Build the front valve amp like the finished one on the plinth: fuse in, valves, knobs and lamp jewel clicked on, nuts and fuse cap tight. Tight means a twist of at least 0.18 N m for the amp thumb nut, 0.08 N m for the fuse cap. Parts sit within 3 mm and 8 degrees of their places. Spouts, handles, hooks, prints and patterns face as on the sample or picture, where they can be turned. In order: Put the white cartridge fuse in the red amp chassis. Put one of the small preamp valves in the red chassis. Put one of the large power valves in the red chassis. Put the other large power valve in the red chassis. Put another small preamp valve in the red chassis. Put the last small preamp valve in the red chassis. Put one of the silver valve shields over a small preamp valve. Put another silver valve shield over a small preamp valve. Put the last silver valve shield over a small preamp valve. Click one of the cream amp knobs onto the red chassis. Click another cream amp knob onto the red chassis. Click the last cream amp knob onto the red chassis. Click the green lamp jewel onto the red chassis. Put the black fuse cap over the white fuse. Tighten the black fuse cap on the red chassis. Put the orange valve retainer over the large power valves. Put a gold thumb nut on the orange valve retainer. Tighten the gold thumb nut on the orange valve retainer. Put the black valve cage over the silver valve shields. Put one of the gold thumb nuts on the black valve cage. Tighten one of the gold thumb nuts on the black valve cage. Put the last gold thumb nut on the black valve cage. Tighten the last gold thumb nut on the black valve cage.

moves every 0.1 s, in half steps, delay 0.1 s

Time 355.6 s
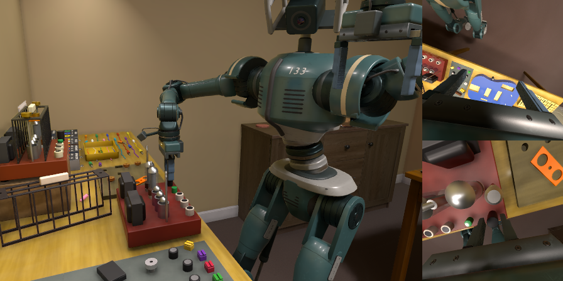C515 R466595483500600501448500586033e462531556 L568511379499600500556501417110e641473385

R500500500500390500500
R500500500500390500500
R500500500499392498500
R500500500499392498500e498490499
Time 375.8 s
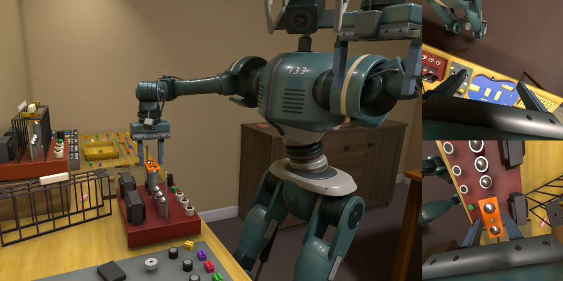C515 R454578466500600501408501462045e455527540 L568511379499600500556501417110e641472385

R494460516500492500490
R486468537500482500500
R473486558500472500500
R462504571500466500500
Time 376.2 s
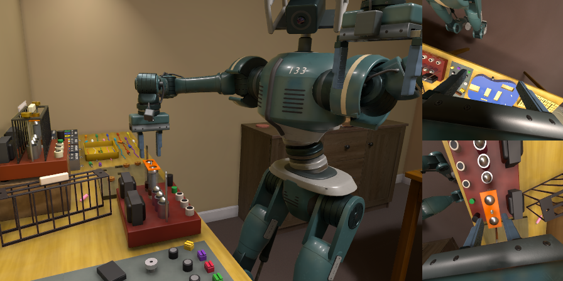C515 R452571471500600501411500454035e457524547 L568511379499600500556501417110e641472385

R453520576500462500500
R446532575500460500500e526492561
R440540573500460500500e525496551
R433544571500460500500
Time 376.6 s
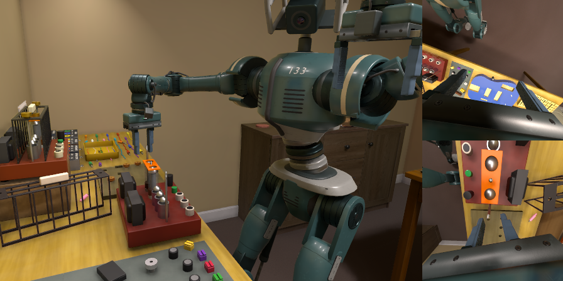C515 R442576487500600500427500431035e462523560 L568512379499600500556501417110e641473385

R428548568500460500500
R422552563500460500500
R419556558500462500500
R415560553501464502500
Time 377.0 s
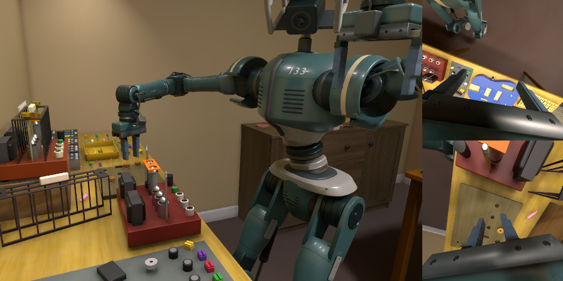C515 R426586501501600500449500414035e465525564 L568511379499600500556501417110e641473385

R421560545501466502500
R429558537501470502500
R447552525500478500500
R466546514500488500500
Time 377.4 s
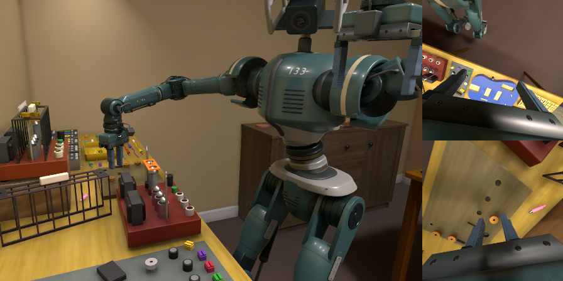C515 R410599511500600501470501405035e463529560 L568511379499600500556501417110e641473385

R485534504501494502500
R494520502
R500508500
hold
